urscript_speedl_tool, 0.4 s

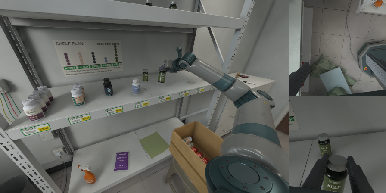R 139 192 812, -35 37 86, 93 22 29, 42. L -711 2 -101, 0 100 0, 76 0 64, 128. Base. Head -40 28. Camera 1107, 0 46 89, 100 0 0

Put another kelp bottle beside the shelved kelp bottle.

speedl(in_tool([0.024, -0.095, 0.210, 0.11, 0.36, -0.39]), a=5) # right
rq_move(191) # right
speedl(in_tool([0.001, 0.000, 0.000, 0.00, 0.00, 0.00]), a=5) # left
rq_move(0) # left
set_base([0.000, 0.000, 0.000])
set_head([0.00, 0.00])
